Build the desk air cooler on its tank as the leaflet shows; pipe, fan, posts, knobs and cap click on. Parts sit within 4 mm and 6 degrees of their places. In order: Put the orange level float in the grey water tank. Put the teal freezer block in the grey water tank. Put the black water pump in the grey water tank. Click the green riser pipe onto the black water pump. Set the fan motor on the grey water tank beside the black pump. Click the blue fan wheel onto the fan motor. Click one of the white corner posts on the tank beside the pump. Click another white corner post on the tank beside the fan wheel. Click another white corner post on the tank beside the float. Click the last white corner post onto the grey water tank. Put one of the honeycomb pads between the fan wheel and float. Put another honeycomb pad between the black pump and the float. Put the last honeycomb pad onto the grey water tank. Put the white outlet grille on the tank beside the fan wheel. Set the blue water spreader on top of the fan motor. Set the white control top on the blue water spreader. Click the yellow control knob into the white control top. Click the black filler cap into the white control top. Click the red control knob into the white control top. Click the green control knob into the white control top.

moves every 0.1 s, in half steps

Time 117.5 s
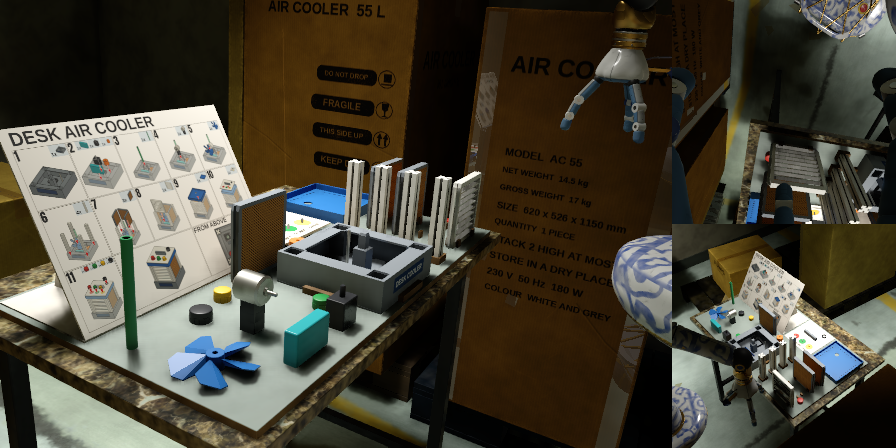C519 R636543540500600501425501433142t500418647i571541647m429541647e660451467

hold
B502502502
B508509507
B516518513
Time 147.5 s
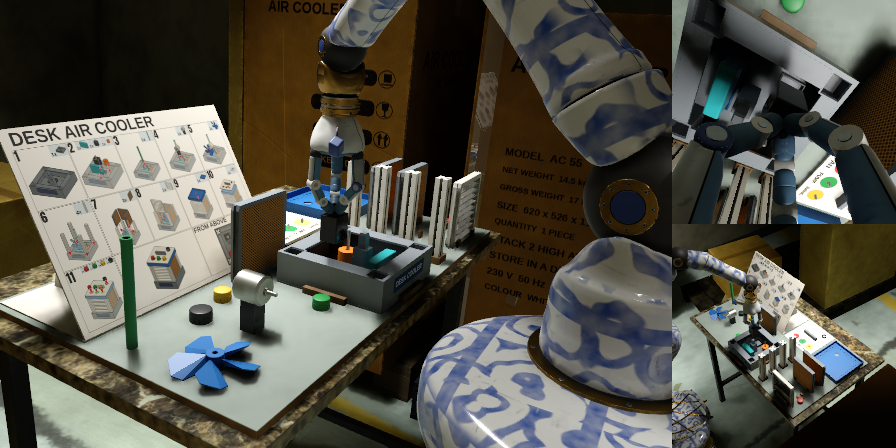C519 R505577488501600500415501553002t500491646i507504646m492505647e535476422

R494570521t500520488m525484479e477540528
R498552506e486524516
R500526500
R501510498
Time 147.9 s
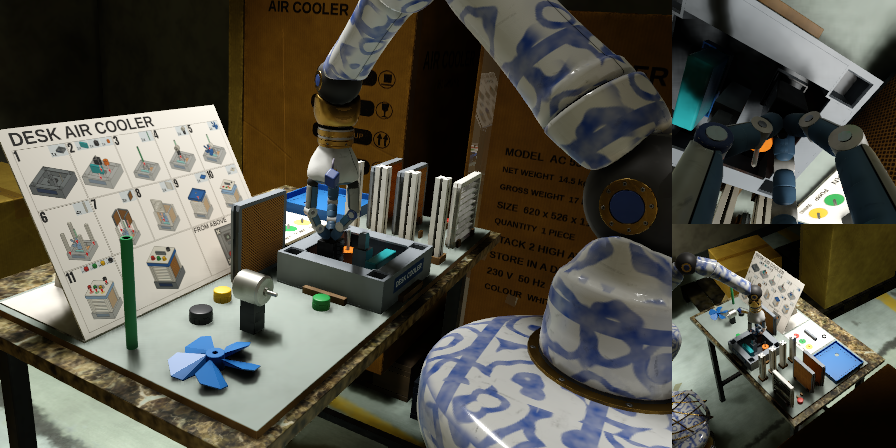C519 R504589492500600501415500553002t500490646i507504646m492505647e531482427

hold
hold
hold
R500502500
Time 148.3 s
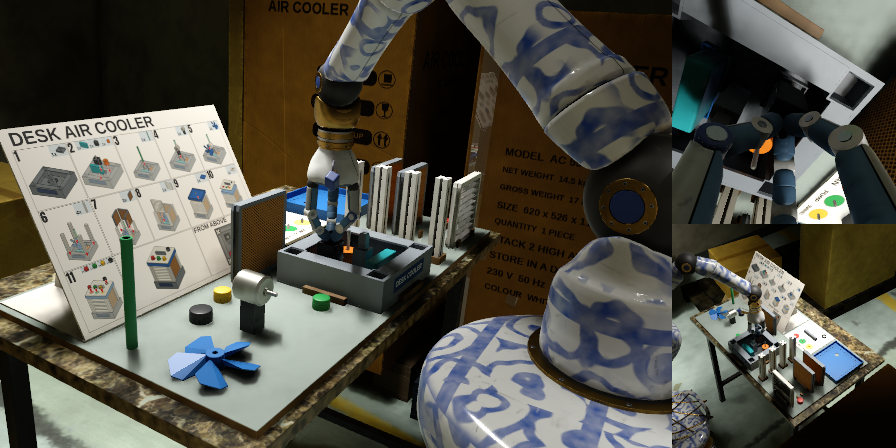C519 R504589491500600501415500553002t500490646i507504646m492505647e531482427

R500506500
R500508500
R500510500
R500510500i476487481m525483479
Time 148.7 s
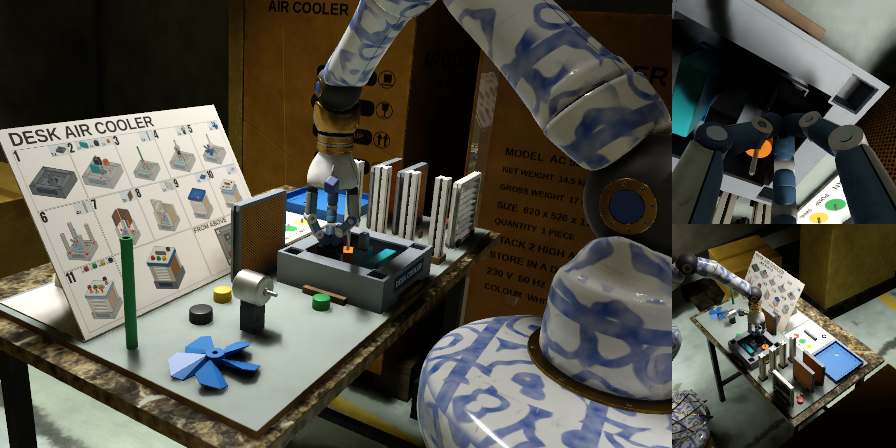C519 R504591491500600501415500553002t500490646i507504646m492505647e531483427

R500510500
R500510500
R500510500
R500510500
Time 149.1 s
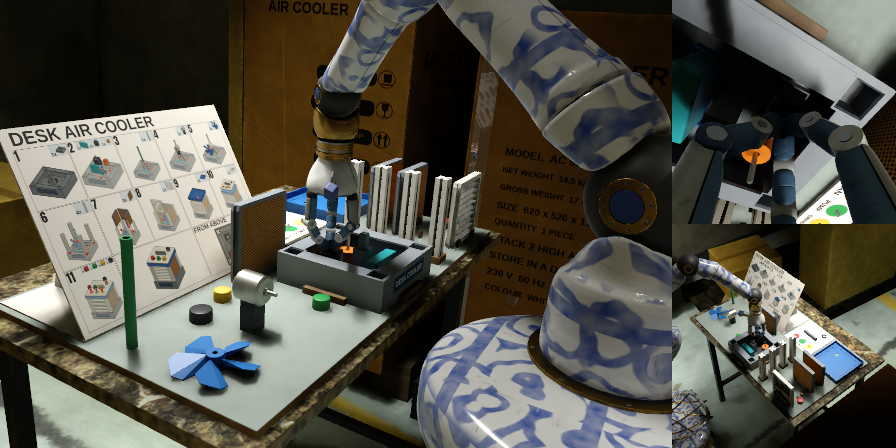C519 R504594491500600501415500553002t500490646i506504646m491505647e530484428

R502508501
R502504501
R500498500
hold
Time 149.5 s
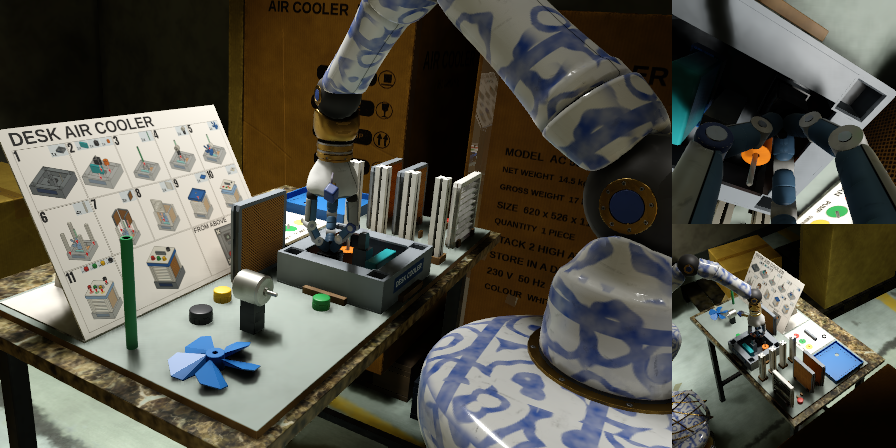C519 R504594491500600501415500553002t500490646i506504646m491505647e530484428

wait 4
R500502500t500510495i487493492m514491491
Rt500499500i499500500m501500500
Ri501500500m499500500
Rt500499500i501501500m499501500
Rt500499499i501501499m499501499
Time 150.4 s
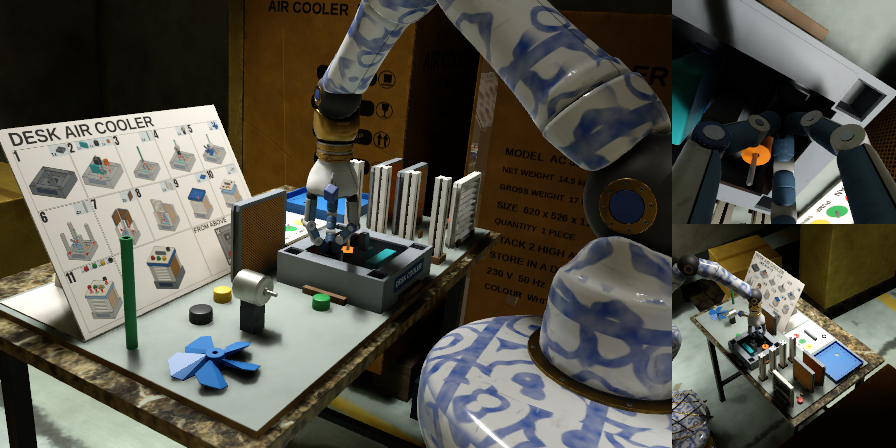C519 R504594491500600501415500553006t500488647i508505647m489506647e530484428

Rt500498499i502501499m498501499
Rt500491500i509505500m493504500
R500496500t500486500i513508500m489507500
R501474498t500483500i516509500m486508500
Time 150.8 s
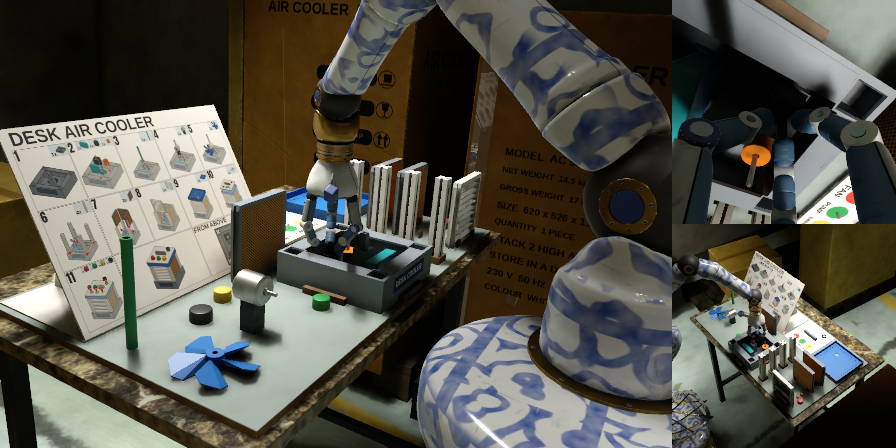C519 R504594491500600501415500553022t500479646i515509646m483510647e530484428

R494450493t500487500i513507500m488507500
R472446471
R449454447
R429458425
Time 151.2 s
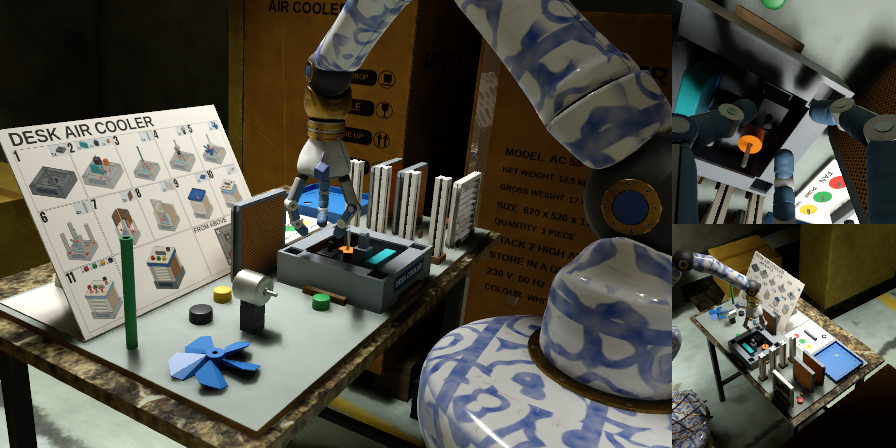C519 R498584485500600501415499553049t500467646i528516646m472516647e530478422

R415460412500498500500
R410462408
R411464406
R410466408
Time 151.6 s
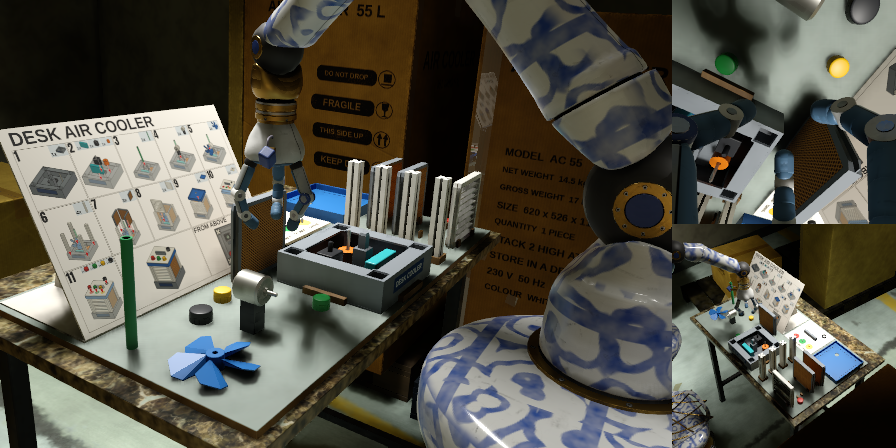C519 R479575466500600502414499552050t500466646i528516646m472517647e526474409

R409466405
R410466408
R410466408497498501500
R412470408
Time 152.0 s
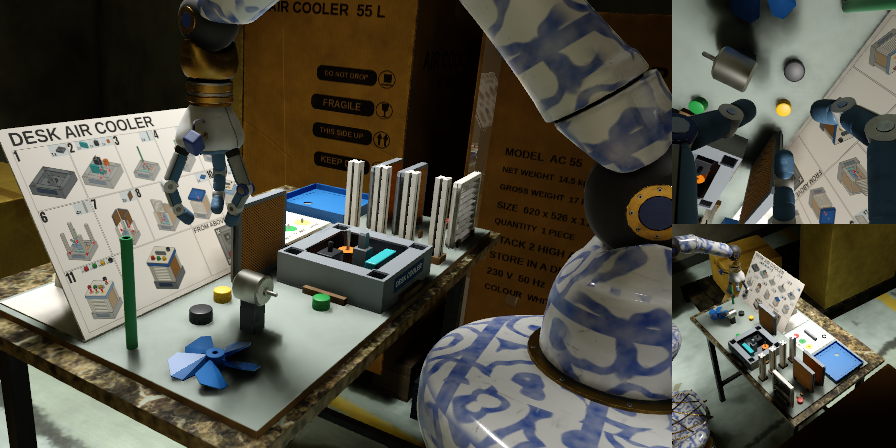C519 R459568445500600501414499551050t500466646i528516646m472517647e520474399

R414472409
R423480421
R439490435
R460506458
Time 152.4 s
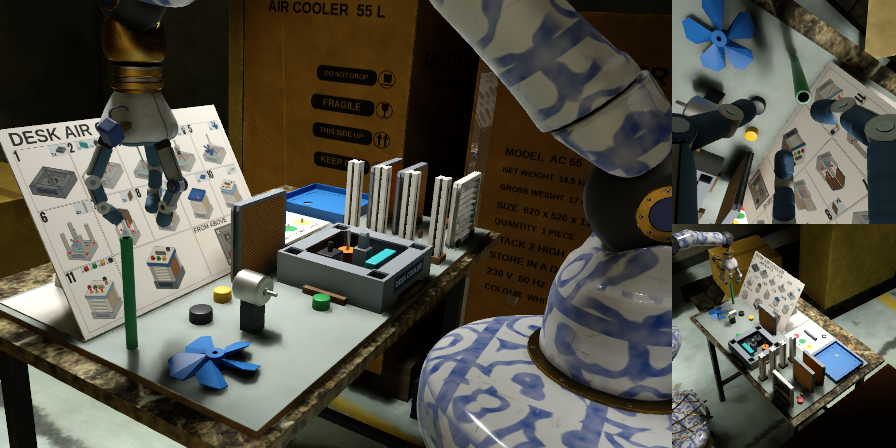C519 R442563428500600501414500551050t500466646i528516646m472517647e513478393

R479520477
R491516495
hold
R502500501
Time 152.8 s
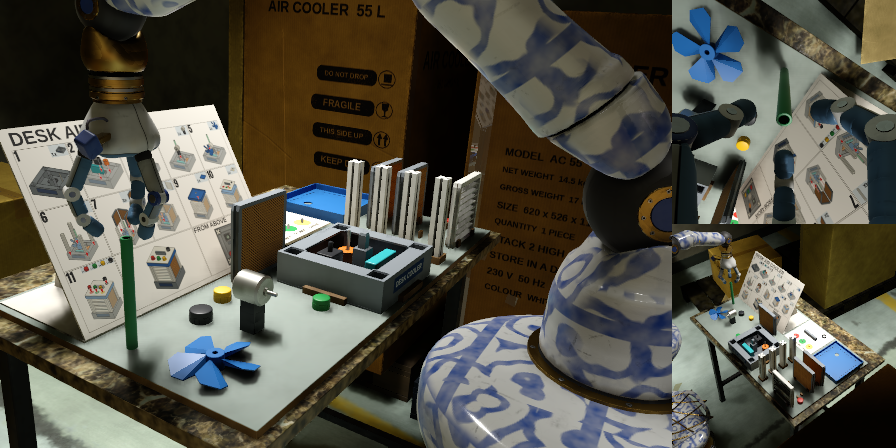C519 R439566425500600500414500551050t500466646i528516646m472517647e511480392

hold
R500504500t500502500i498499500m502499500
R499526502t500504500i496498500m504497500e491510497
R499552502498500499500t500504500e485518499
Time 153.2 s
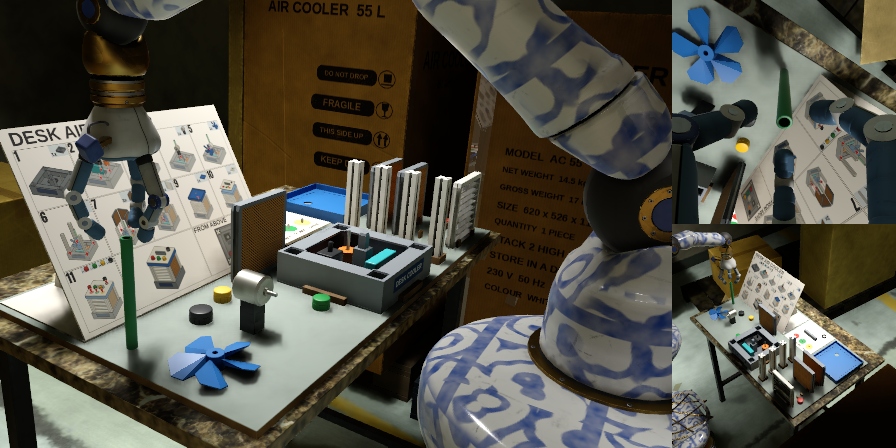C519 R439569425500600500414500551046t500468646i527515646m473516647e511481392

R499572502t500504500i496498500m504497500
R499582502t500504500i496498500m504498500
R502580501t500504500i496498500m505498500
R503572499t500504500i496498500m505498500
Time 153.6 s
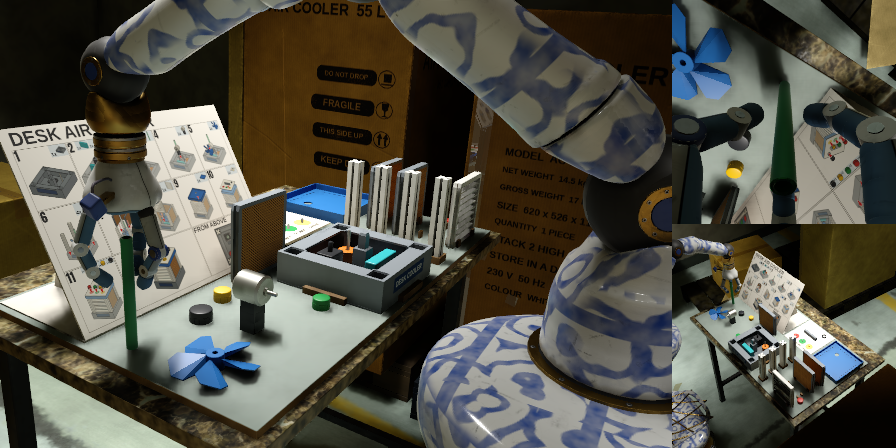C519 R440586425500600499414501551035t500474646i522513646m478513647e506487393

R500552500t500504500i496498500m504498500
R500534500t500504500i496498500m504497500
R500516500t500504500i496498500m504497500
Rt500504500i496497500m504497500
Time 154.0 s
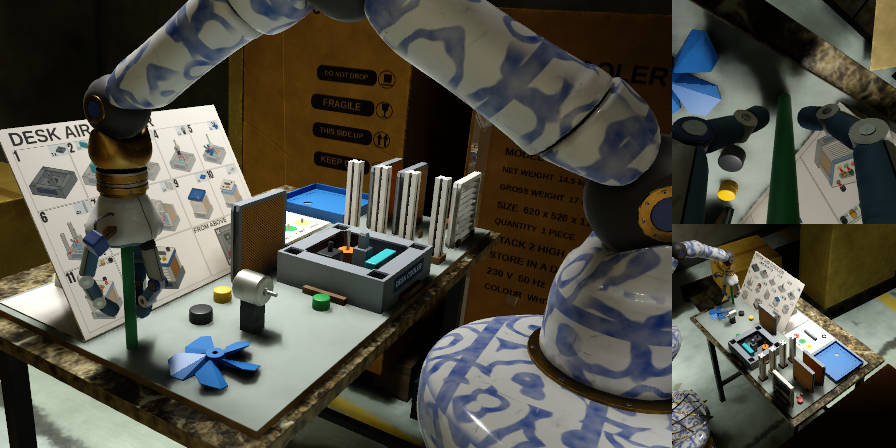C519 R440594425500600500414500551025t500479646i518511646m483510647e504491394

Rt500504500i496497500m505497500
Rt500504500i496497500m505498500
Rt500504500i496498500m505497500
Rt500504500i496498500m505497500
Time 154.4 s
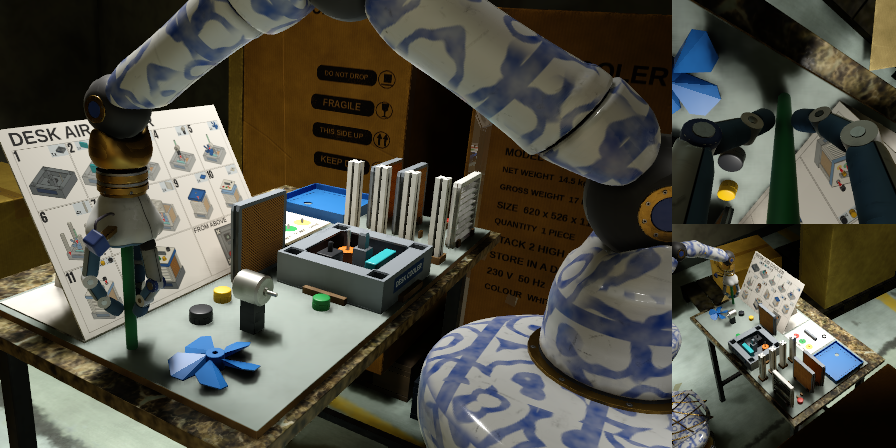C519 R440594425500600500414500551014t500484646i513507647m488507647e504491394

Rt500504500i496498500m501500499
Rt500502500i500500499
Rt500506497i491495495m511494494
Rt500511494i484491490m519489489
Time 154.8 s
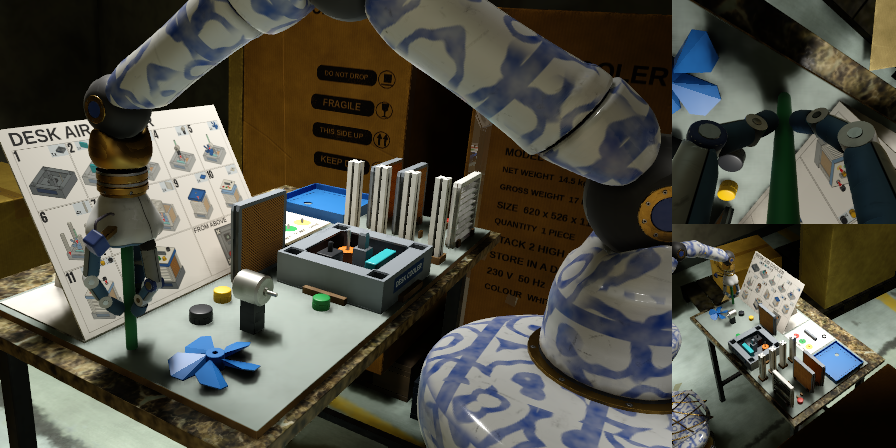C519 R440594425500600500414500551010t500487646i512507646m489506647e504491394

R500496500t500512493i482490489m520489488
R500476500m518490489
R502454501
R507450505
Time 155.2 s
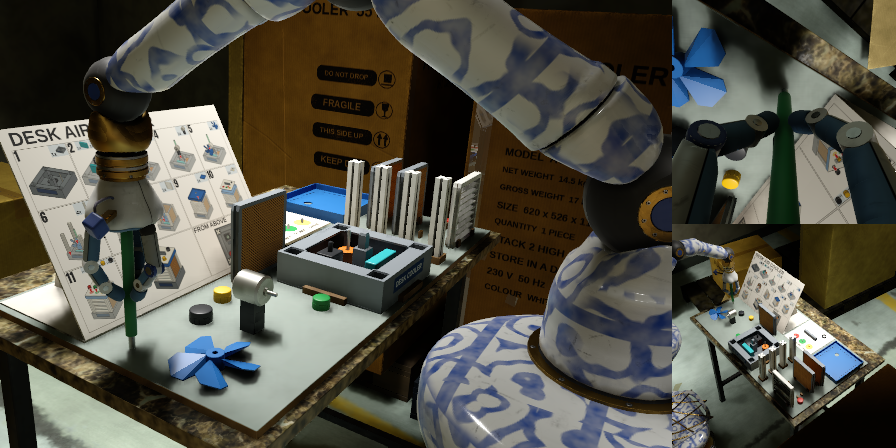C519 R440587425500600500414500551009t500487646i511506646m490505646e505488393

R514458514
R536466536
R557470559
R574474576
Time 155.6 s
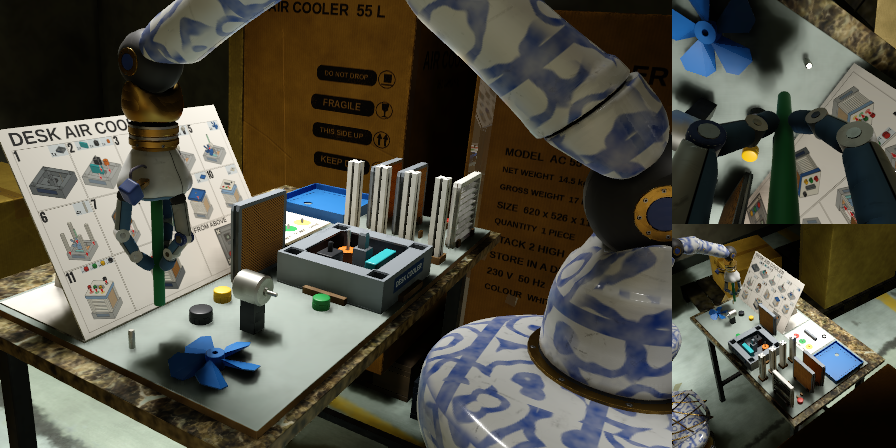C519 R449580435500600500414500551009t500487646i511506646m490505646e511482396

R583478588500500500500
R588480592
R590482591m518492490
R590482591
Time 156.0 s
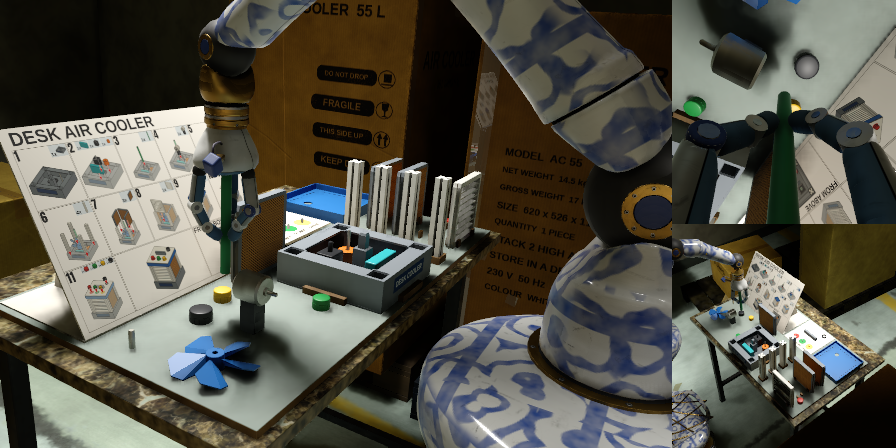C519 R466577452499600500414499551009t500487646i511506646m490505646e521475404

R590482592
R588482592i483492489m518491489
R588484592
R588486592e527502537
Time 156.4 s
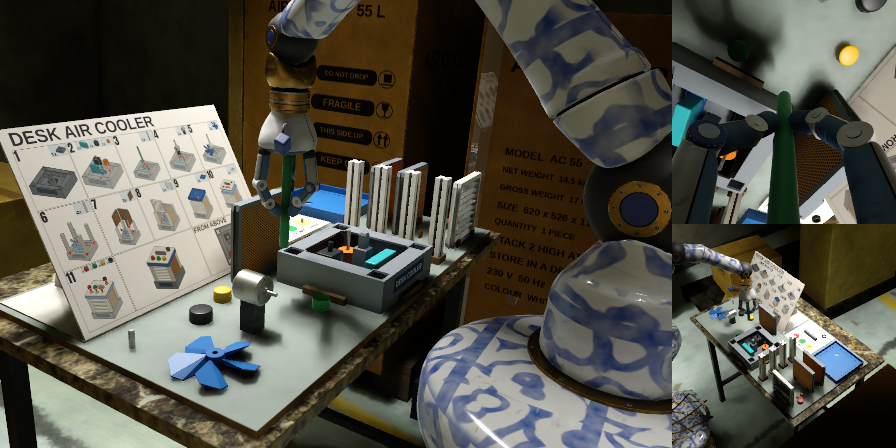C519 R488572475499600500414500551009t500487646i511506646m490505647e529473413

R585488588
R574494576
R562504563
R539516540
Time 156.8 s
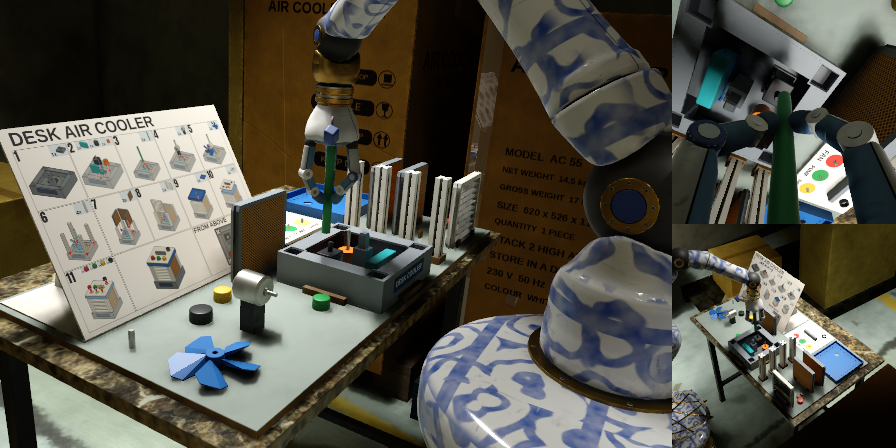C519 R503572490500600500414500551009t500487646i511506646m490505647e534475422

R517526519
R505520504
hold
hold
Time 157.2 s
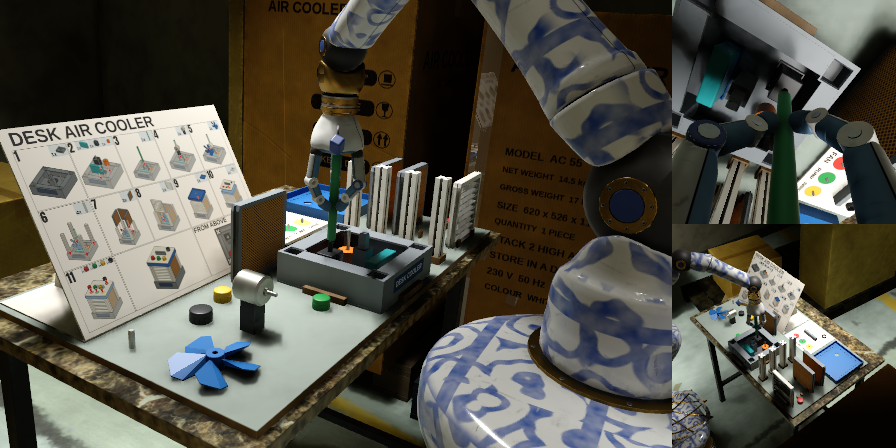C519 R505576491500600500414500551009t500487646i511506646m490505647e534477424

hold
hold
R499502502503500499500
R499506502504500499500
R499510502
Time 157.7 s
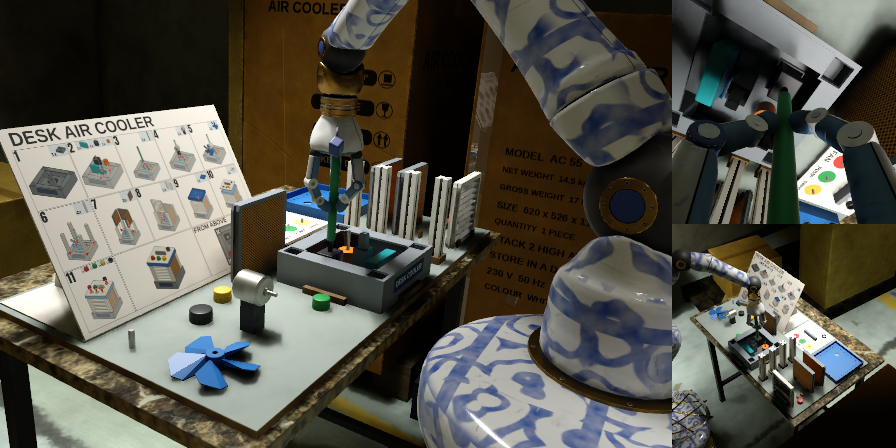C519 R504576492500600502414499551009t500487646i511506646m490505647e534477423

R500510500
R500510500
R500510500
R500512500
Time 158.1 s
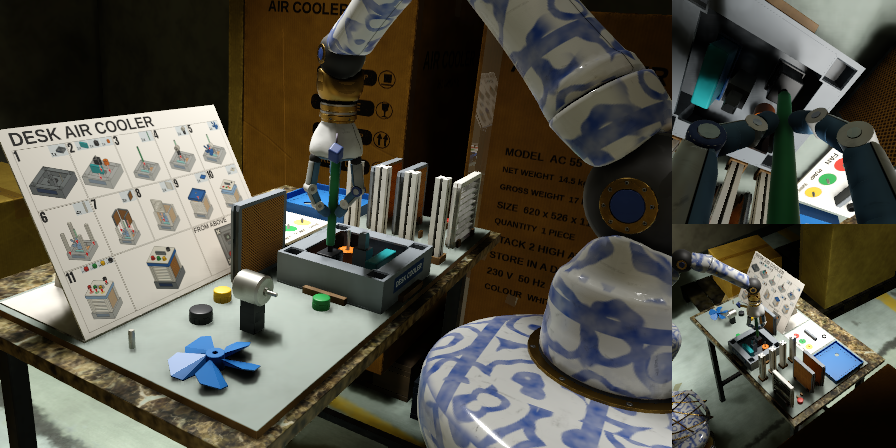C519 R504579492500600502414499551009t500487646i511506646m490505647e534477424

R500512500
R500510500
R501510498i482492490m518492489
hold
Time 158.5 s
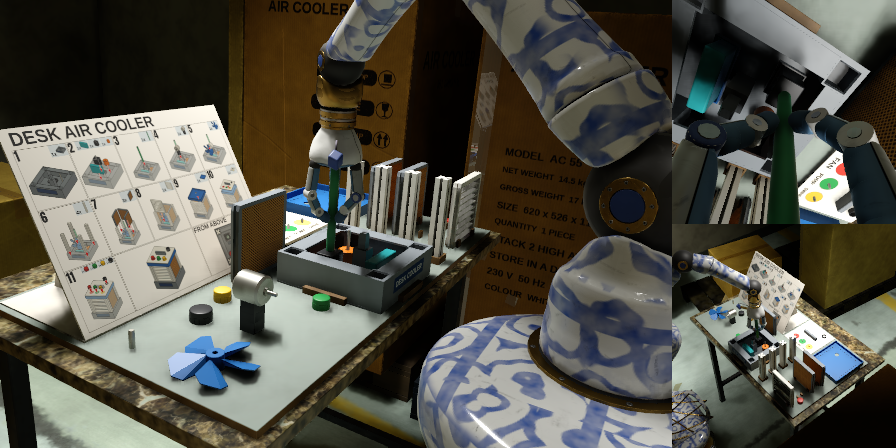C519 R504581492500600502414499551009t500487646i511506646m490505647e533478425

R500500500t500512493i481491488m519492488
Rt500514492i479490486m522490486
hold
hold
hold
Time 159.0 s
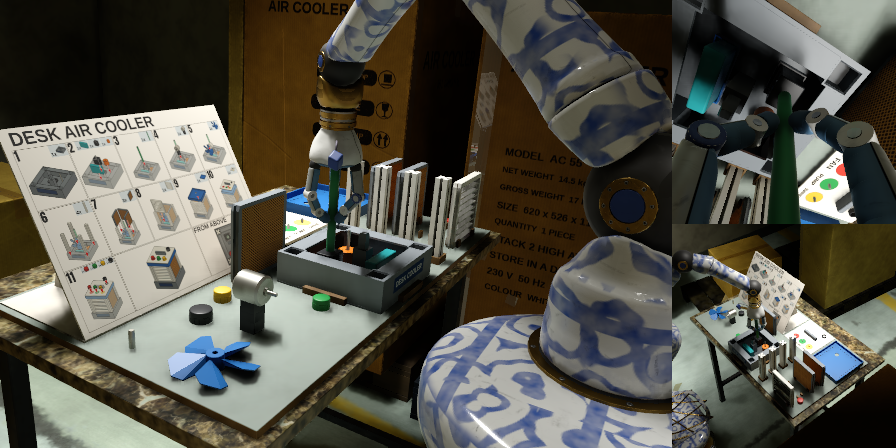C519 R505581492500600502414499551008t500487645i511506646m490505647e533478425

hold
Rt500513493i480490487m521491487
R500502500t500511494i482492489m518493489
R500508500
R500512500t500512494i481491489m519492489
R500516500t500514493i479490487m521491487
R500520500t500516491i477489484m523489484
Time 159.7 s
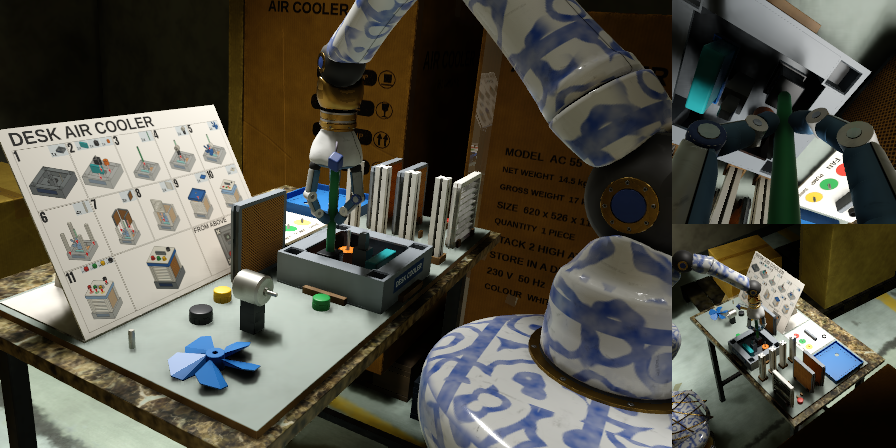C519 R505581492500600502414499551008t500487645i511506646m491505646e533478425

R501524498i477487484m524486483
R499528497
R499532497t500516491m524487483
R500532500
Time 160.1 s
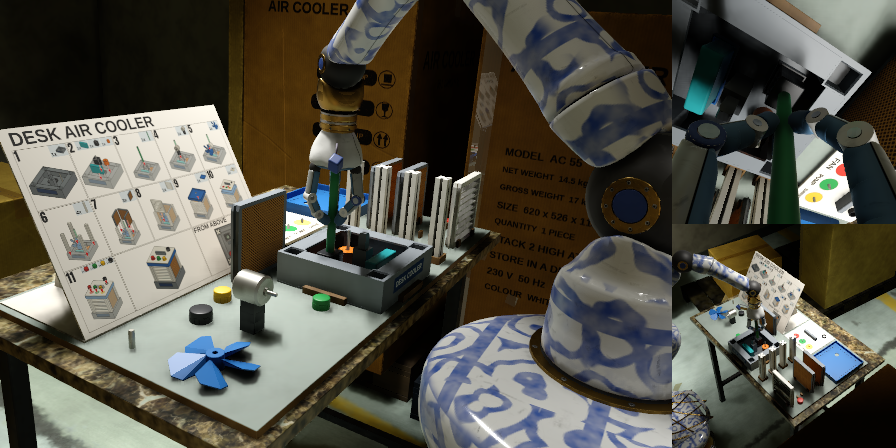C519 R505582492500600503414498551008t500487645i511506646m490504646e533479425

hold
R501530498498500499500
hold
hold
R498516499t500512493i482490489m519491488
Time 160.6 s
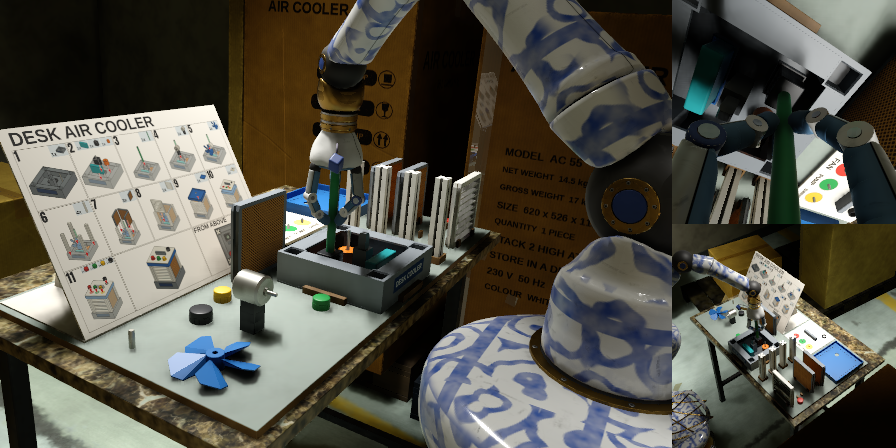C519 R505582492499600503414498551008t500487645i511506646m490504646e533479425

R498502499t500504498i494496497m507497497
R501500498t500499500i501500500m499500500
R501502498i501501500m499501500
Rt500499499i501501499m499501499
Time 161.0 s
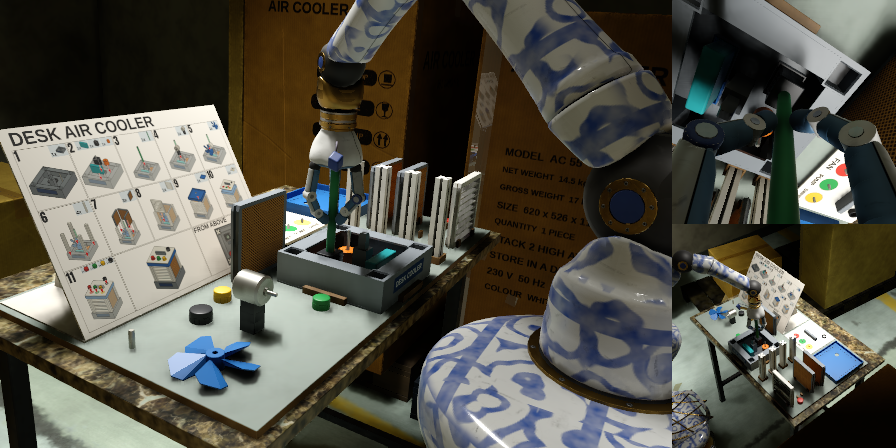C519 R504581492500600502414499551012t500485646i513507646m488505647e533478425

Rt500498499i501501499m499501499
Rt500494500i505503500m494504500
R500502500t500488501i510506501m488508500
R500494500t500484501i514508501m485510500
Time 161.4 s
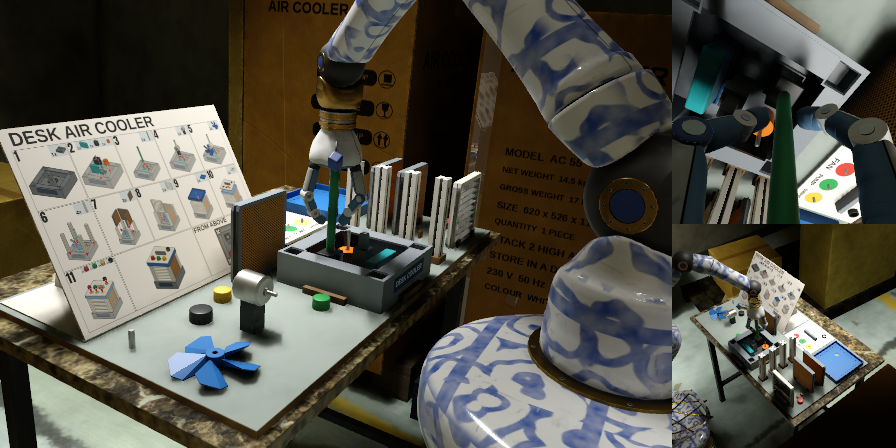C519 R504581492500600502414499551030t500476646i520511646m480510646e533478425

R500482500t500482501i516509501m484510501
R500462500t500483500i516509500m485510500
R500444500t500490500
R500438500i506504500m494504500
